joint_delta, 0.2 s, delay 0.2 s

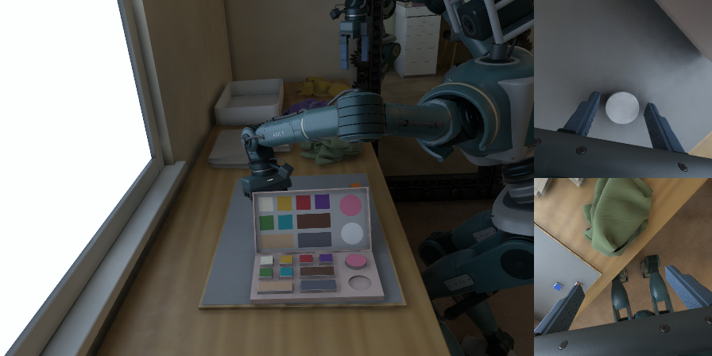R joints 137 5 -106 70 -42 98 -118, 416 16 312, 0 0 -100, 0 -100 0, 110. L joints -29 112 10 95 105 -82 -13, 362 508 31, -21 9 -97, 39 92 0, 60. Torso joints 245. Base. Camera -246 1193 605, 60 -66 -45, -77 -64 -8

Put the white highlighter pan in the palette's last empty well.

L500500500500500500500480 B500500500
